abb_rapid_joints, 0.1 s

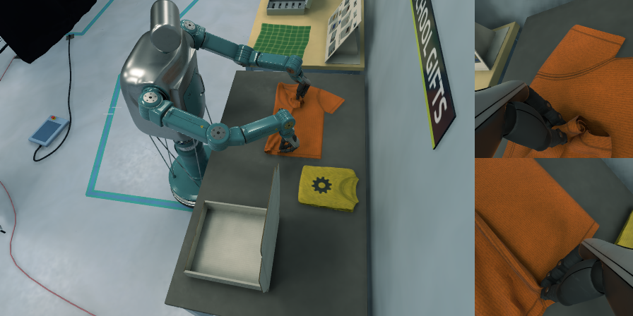R joints 82 18 -76 54 69 -82 35, 592 -154 29, -53 0 -85, 85 1 -53, 0, tips 15 40 125, 22 51 126, 6 50 126. L joints 66 9 -36 56 18 -97 71, 635 186 29, -21 -26 -94, -61 -72 33, 0, tips 13 -37 125, 23 -50 126, 4 -50 126. Torso joints 262. Base. Camera 724 -1012 1230, -23 53 -82, 97 21 -13
T_ROB_R: MoveAbsJ [81.6,17.6,-76.2,53.8,68.7,-82.1,34.6], vmax, fine, tool0;
T_ROB_R: g_MoveTo 0.0;
T_ROB_R: Set_thumb [15.0,39.8,125.3];
T_ROB_R: Set_index [22.1,50.6,125.7];
T_ROB_R: Set_middle [6.2,49.5,125.7];
T_ROB_L: MoveAbsJ [65.7,8.6,-36.0,56.0,17.8,-96.7,71.2], vmax, fine, tool0;
T_ROB_L: g_MoveTo 0.0;
T_ROB_L: Set_thumb [13.5,-36.9,125.3];
T_ROB_L: Set_index [23.2,-50.1,125.5];
T_ROB_L: Set_middle [3.8,-50.1,125.9];
Set_torso [262.0];
Set_base [0.0,0.0,0.0];

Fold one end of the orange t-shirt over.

T_ROB_R: MoveAbsJ [81.8,18.7,-76.0,56.5,68.5,-82.7,36.0], vmax, fine, tool0;
T_ROB_R: Set_thumb [19.1,75.3,107.6];
T_ROB_R: Set_index [18.2,28.1,114.1];
T_ROB_R: Set_middle [4.8,37.1,118.6];
T_ROB_L: MoveAbsJ [65.5,9.1,-36.1,58.9,17.8,-99.2,71.3], vmax, fine, tool0;
T_ROB_L: Set_thumb [16.9,-55.5,118.6];
T_ROB_L: Set_index [20.4,-39.1,120.9];
T_ROB_L: Set_middle [4.4,-44.1,122.9];
